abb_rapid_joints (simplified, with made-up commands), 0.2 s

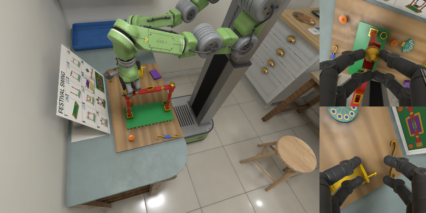R joints -15 -27 77 46 27 -90 63, 535 -74 119, 33 9 -94, 89 -37 28, 34, tips 18 -25 146, 18 25 147, -18 25 146, -18 -25 146. L joints 3 -3 90 22 53 -139 156, 544 226 261, 0 0 -100, 27 -96 0, 18, tips 19 16 147, 18 -18 147, -18 -5 142, -18 7 142. Torso joints 805. Base. Camera 579 673 813, -21 -51 -84, -96 27 8
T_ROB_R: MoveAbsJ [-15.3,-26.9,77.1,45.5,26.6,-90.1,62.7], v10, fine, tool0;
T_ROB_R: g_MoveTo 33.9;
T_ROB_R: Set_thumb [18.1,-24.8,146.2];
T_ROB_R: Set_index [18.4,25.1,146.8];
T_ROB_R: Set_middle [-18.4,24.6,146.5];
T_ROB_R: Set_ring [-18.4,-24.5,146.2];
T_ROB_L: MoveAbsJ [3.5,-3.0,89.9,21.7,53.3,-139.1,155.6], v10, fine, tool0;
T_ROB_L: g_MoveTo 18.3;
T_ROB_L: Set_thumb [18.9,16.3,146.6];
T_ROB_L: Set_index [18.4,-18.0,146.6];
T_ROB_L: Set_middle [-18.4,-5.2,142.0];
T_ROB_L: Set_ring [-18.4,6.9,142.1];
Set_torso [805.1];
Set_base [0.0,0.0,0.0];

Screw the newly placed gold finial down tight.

T_ROB_R: Set_thumb [18.1,-25.5,146.2];
T_ROB_R: Set_index [18.4,25.1,146.2];
T_ROB_R: Set_middle [-18.4,24.4,146.2];
T_ROB_R: Set_ring [-18.4,-24.0,146.3];
T_ROB_L: MoveAbsJ [3.8,-3.1,89.3,22.8,54.1,-140.1,149.3], v30, fine, tool0;
T_ROB_L: g_MoveTo 3.7;
T_ROB_L: Set_thumb [18.4,3.4,141.6];
T_ROB_L: Set_index [18.4,1.0,139.1];
T_ROB_L: Set_middle [-18.4,-0.8,140.5];
T_ROB_L: Set_ring [-18.4,2.6,140.7];
Set_base [0.0,-0.1,0.0];
